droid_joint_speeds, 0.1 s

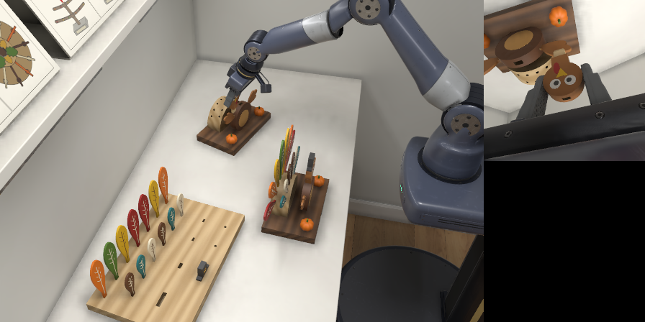R joints 11 54 65 -4 38 8, 693 -136 197, 38 -12 -92, 29 96 0, 45. Torso joints 577. Base. Camera 377 1083 1096, 17 -72 -68, -97 -23 0

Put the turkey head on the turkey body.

[0.34, 0.15, -0.23, 0.17, 0.09, -0.38, 0.68, 0.000, 0.000, 0.000, 0.00]
